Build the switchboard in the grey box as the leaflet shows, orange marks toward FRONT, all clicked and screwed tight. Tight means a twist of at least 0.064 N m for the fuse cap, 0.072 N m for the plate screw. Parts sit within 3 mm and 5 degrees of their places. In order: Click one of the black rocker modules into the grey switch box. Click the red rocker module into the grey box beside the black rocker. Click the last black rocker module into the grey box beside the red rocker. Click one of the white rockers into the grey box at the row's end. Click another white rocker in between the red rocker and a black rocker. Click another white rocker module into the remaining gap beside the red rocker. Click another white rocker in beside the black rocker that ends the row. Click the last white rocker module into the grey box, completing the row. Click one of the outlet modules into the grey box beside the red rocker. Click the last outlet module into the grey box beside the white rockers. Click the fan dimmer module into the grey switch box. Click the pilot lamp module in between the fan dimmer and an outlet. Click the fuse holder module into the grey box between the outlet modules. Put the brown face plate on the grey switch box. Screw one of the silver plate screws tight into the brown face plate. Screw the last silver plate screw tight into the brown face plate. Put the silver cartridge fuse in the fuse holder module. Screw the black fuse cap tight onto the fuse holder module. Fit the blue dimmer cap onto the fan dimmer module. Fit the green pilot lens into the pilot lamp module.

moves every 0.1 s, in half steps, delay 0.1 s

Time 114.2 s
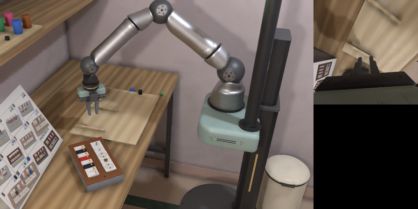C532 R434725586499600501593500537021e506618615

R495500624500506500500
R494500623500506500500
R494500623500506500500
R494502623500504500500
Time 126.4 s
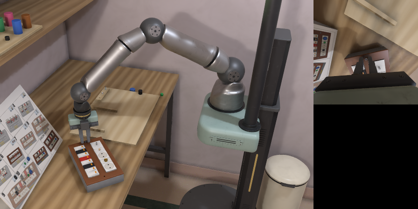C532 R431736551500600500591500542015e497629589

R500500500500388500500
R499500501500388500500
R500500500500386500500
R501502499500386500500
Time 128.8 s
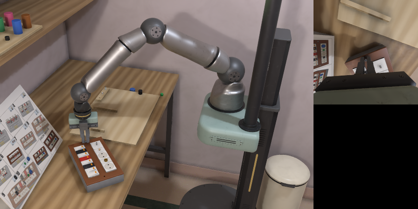C532 R431737551500600500600500505008e498628585

R499500496499612501500
R497500497500612500500
R497500497500614500500
R497500497500614503500
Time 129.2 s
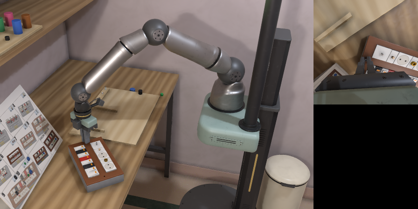C532 R431737551501600500569500428008e500627577

R497500497500612503500
R497500497500612500500
R496500498500614500500
R496500498500614503500
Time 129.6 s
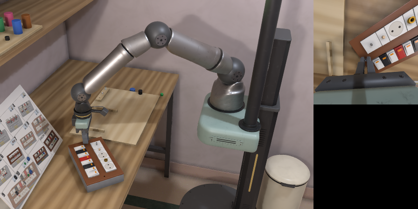C532 R431737551500600500500500400008e503626570

R496500498501612501500
R497500500501612501500
R497500500500614503500
R497500500500614503500
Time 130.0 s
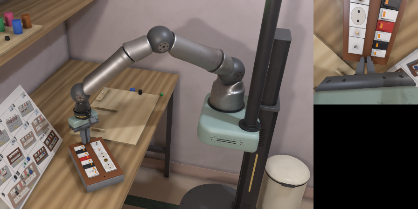C532 R431737551500600500417501444008e505627562

R497500500500612500500
R497500500500612500500
R499500501501612501500
R500500500501614501500
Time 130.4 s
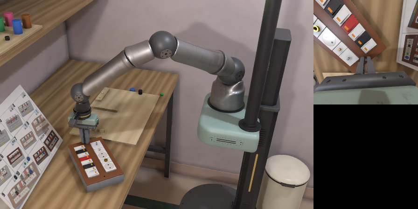C532 R431737551500600500404500526008e507630555

R500500500500614500500
R500500500500614500500
R500500500500608500500
R500500500500582500500
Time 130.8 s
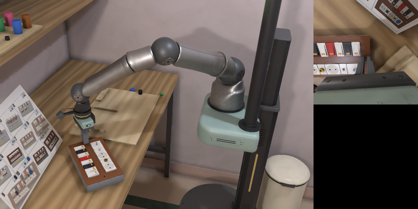C532 R431737551500600500459500591008e509633548

R501500499500554500500
R501500499500528500500e505510485
hold
hold
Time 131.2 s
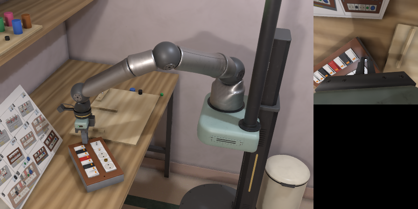C532 R431737551500600500503500600008e511636545

hold
R500500497500500500510
R500500497500500500508
hold
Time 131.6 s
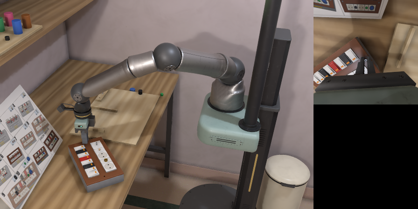C532 R431737551500600500504500600008e511636544

hold
R501500501500484500500
R501498501500456500500
R500496503501428499500
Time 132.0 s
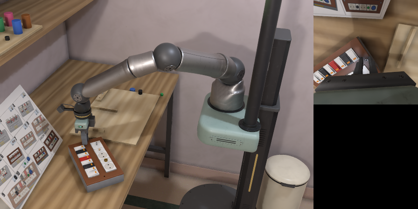C532 R431737550500600500499500600016e511636544

R500498500500404500500
R499498499500390500500
R500500500500388500500
R500500500500388500500
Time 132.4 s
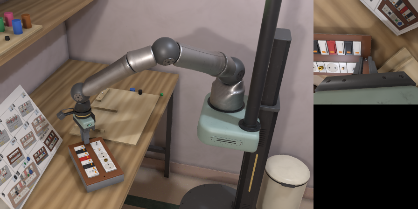C532 R431736551500600500444500583016e509632549

R501500501500386500500
R500500500500386500500
R500500500500388500500
R500500500500388500500
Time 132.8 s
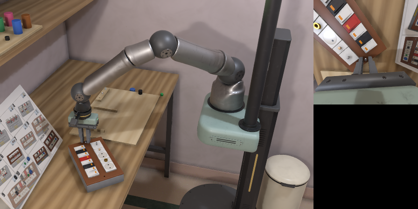C532 R431737551500600500401499511016e507629557

R500498500500388500500
R500498500501388499500
R500500500501388499500
R500502500500386500500
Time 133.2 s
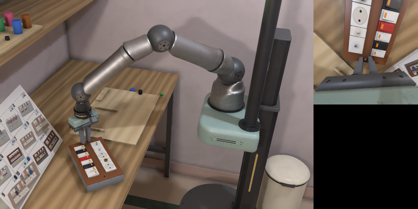C532 R431736551500600500435500424016e505626564

R500500500499388499500
R500500500499388499500
R500500500500386500500
R500500500500386500500
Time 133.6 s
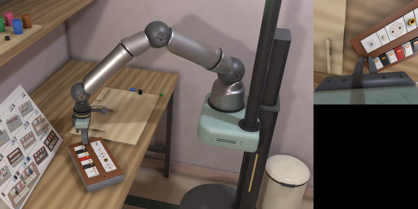C532 R431736551500600500515500401016e502626572

R500500500500388500500
R500500500500388500500
R500500500500388500500
R500500500500388500500
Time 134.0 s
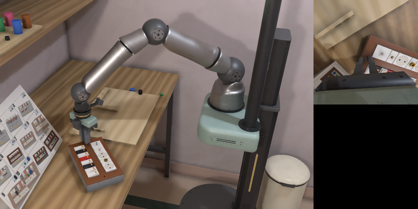C532 R431736551500600500585500448016e500626580

R500500500500386500500
R500500500500388500500
R500500500500388500500
R500500500500388500500
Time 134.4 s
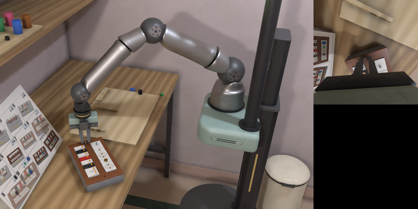C532 R431736551500600500595500531016e497628587

R500502500500386500500
R500502500500388500500
R500500500500388500500
R500500500500388500500
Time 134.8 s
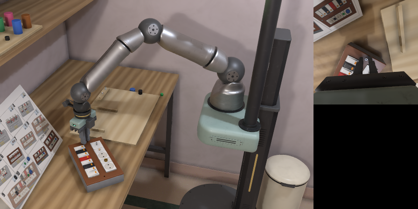C532 R431736551500600500538500593016e495632594

R500502500500386500500
R501504499500402500500
R500504500500432500500
R500502500500460500485
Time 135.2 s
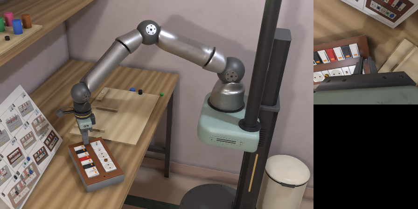C532 R431737551500600500458500591016e494635600

hold
R500500500500496500500
hold
R500500500500516500500
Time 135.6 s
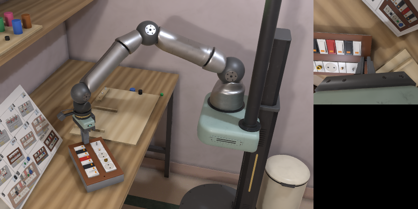C532 R431737551500600500442499581008e493637601

R500500500500544500500
R501500499500572500500
R501500499500596500500
R501500499500608500500
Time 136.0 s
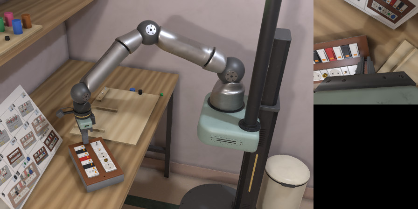C532 R431737551500600500470499595008e494635599

R501500499500612500500
R501500499500614500500
R500500497500614500500
R500500497500612500500
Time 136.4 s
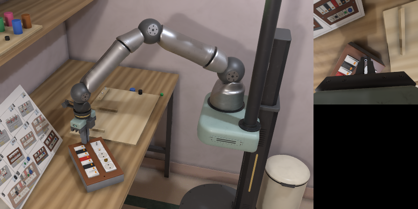C532 R431737551500600500552500586008e496631593

R500500497499614501500
R500500497500614500500
R499500496500612500500
R499500496500612500500
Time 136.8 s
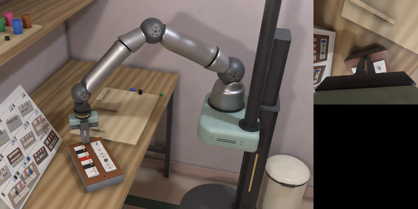C532 R431737551500600500599500516008e498628586

R499500496499612501500
R499500496499612501500
R497500497500614500500
R497500497500614500500
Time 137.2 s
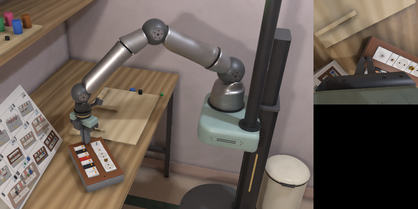C532 R431737551500600500576500435008e500627579

R497500497500614503500
R497500497500612503500e514500457
R497500497499612501500
R496500498500612500500
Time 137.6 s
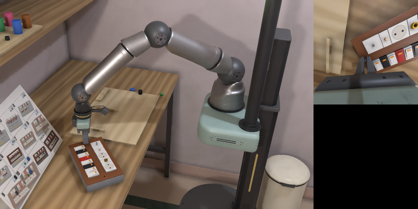C532 R431737551500600500500500400008e503626570

R496500498500614500500
R496500498501614501500
R497500500500612503500
R497500500500612503500
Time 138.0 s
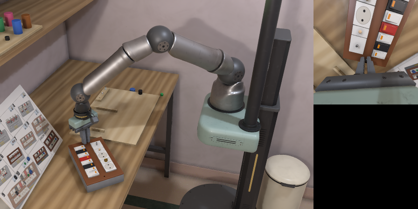C532 R431737551501600500423501436008e505628562

R497500500501612501500
R497500500501612501500
R499500501500614500500
R500500500500612500500
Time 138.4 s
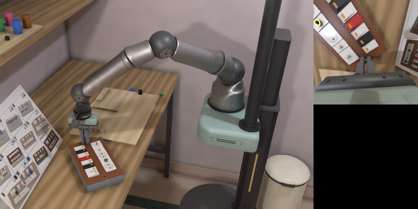C532 R431737551500600500400500505008e507630555

R500500500501612501500
R500500500501614501500
R500500500500612500500
R500500500500596500500
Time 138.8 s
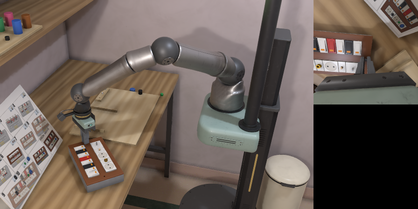C532 R431737551500600500449500586008e509633549

R501500499500570500500
R501500499500542500500
hold
hold
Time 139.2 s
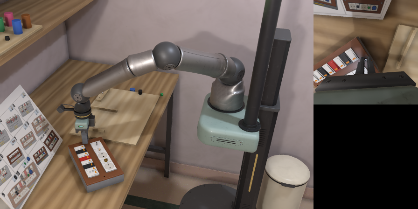C532 R431737551500600500502500600008e510635545

hold
R501500499501500499510
R500500497501500499508
hold
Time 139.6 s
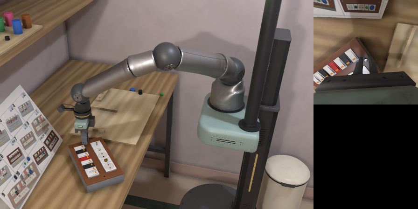C532 R431737551500600500504500600017e511636545

R500502500
R501500501500484500500
R501496501500456500500
R500494500500428500500
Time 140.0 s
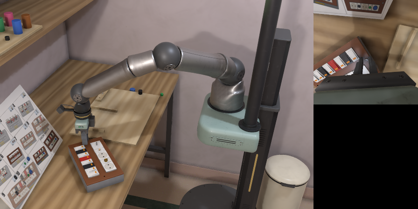C532 R431737550500600500494500600016e510636545

R500496500500404500500e495484518
R499500501500392500500
R500500500500388500500
R500500500500386500500
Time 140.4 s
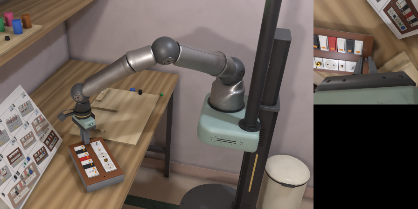C532 R431737551500600500436500577016e509632549

R500500500500386500500
R500500500499388499500
R500498500499388499500
R500500500500388500500
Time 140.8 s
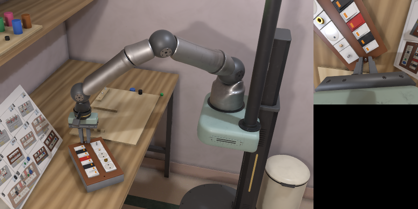C532 R431736551500600500401500490016e507629557

R500500500500388500500
R500500500500388500500
R500500500500388500500
R500500500500386500500
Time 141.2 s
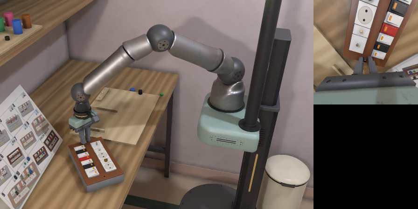C532 R431736551500600500443500418016e505627564

R500500500500386500500
R500500500500388500500
R500500500500388500500
R500500500501388499500
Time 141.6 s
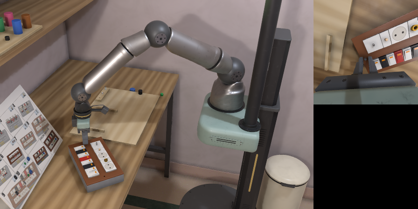C532 R431736550499600500526500403016e502626572

R500500500501388499500
R500500500500388500500
R500500500500388500500
R500500500500386500500e490506528
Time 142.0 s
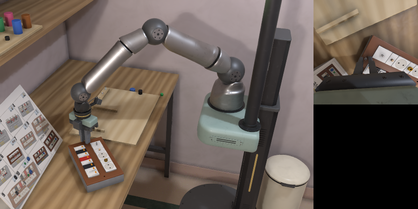C532 R431736551500600500590501457016e500626580

R500500500500386500500
R501500501500388500500
R500500500500388500500
R499500499500388500500
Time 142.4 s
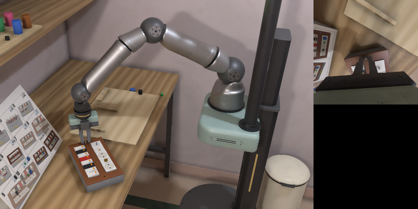C532 R431736551500600500595500532016e498628587

R500500500500388500500
R500502500500388500500
R500500500500388500500
R500502500501386499500
